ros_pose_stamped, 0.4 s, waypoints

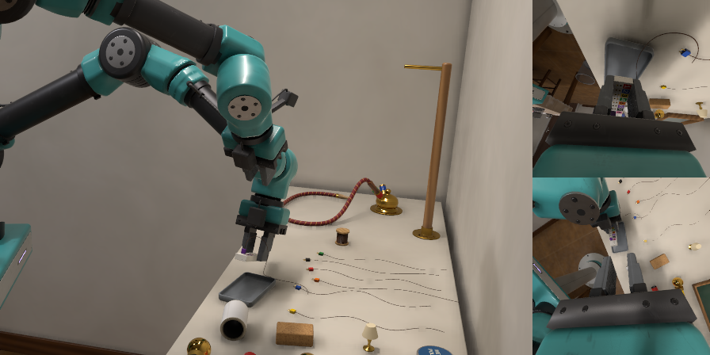R 647 -227 287, 24 52 -82, 82 -56 -11, 21. L 664 -88 74, -22 -26 -94, 84 -53 -5, 24. Camera 492 -1275 575, 15 95 -27, 99 -14 5
right_pose: {position: {x: 0.6469, y: -0.2271, z: 0.2871}, orientation: {x: -0.851, y: -0.432, z: -0.236, w: 0.185}}
right_gripper: {position: 0.0210}
left_pose: {position: {x: 0.6637, y: -0.0877, z: 0.0736}, orientation: {x: 0.861, y: 0.479, z: -0.161, w: 0.062}}
left_gripper: {position: 0.0243}

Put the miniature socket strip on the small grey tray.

right_pose: {position: {x: 0.6469, y: -0.2286, z: 0.2881}, orientation: {x: -0.851, y: -0.432, z: -0.236, w: 0.184}}
left_pose: {position: {x: 0.6620, y: -0.0944, z: 0.0409}, orientation: {x: 0.876, y: 0.482, z: -0.032, w: 0.012}}
left_gripper: {position: 0.0000}
